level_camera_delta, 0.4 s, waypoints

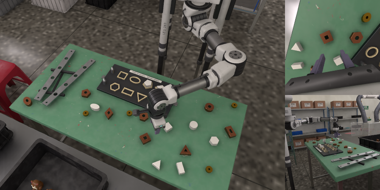R 59 935 491, 0 100 1, -30 -1 95, 50. Base. Camera 1023, 0 81 58, 100 0 0

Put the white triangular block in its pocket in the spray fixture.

R509508394499499500500 B500500500
